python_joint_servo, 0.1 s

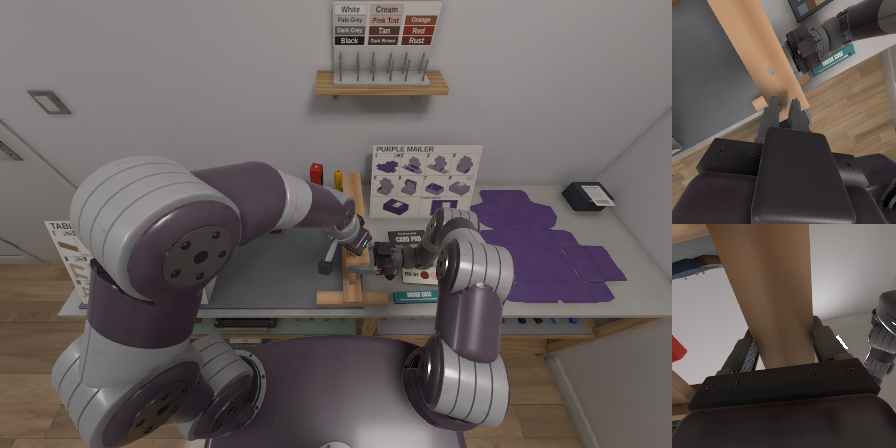R joints 15 65 42 64 -104 -93 12, 417 -62 156, 1 100 1, -100 1 5, 70. L joints -38 -2 30 110 5 23 -4, 355 -55 323, 24 -24 -94, -63 -78 4, 17. Torso joints 802. Base. Head -1 53. Camera 16 -2 870, 60 -1 -80, -2 -100 0
right.servo_j([0.264, 1.129, 0.725, 1.118, -1.817, -1.623, 0.216])
right.gripper.move(0.070)
left.servo_j([-0.671, -0.042, 0.524, 1.913, 0.091, 0.406, -0.076])
left.gripper.move(0.017)
torso.move(0.802)
base.move(0.000, 0.000, 0.000)
head.move(-0.022, 0.925)

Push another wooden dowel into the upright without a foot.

right.servo_j([0.266, 1.133, 0.728, 1.112, -1.816, -1.625, 0.194])
right.gripper.move(0.060)
left.servo_j([-0.700, -0.050, 0.532, 1.930, 0.070, 0.390, -0.030])
